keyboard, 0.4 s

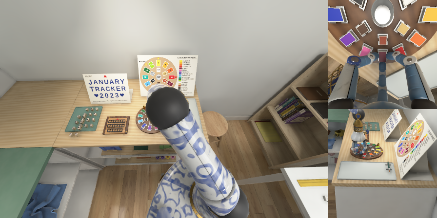R -12 714 377, 0 100 -1, 93 0 38, 19, tips 0 -18 146, 16 9 146, -14 8 145. Base. Camera 745, 0 82 57, 100 0 0

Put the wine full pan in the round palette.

> r3 z6 thumb 0 -5 0 index 3 1 0 middle -3 1 0
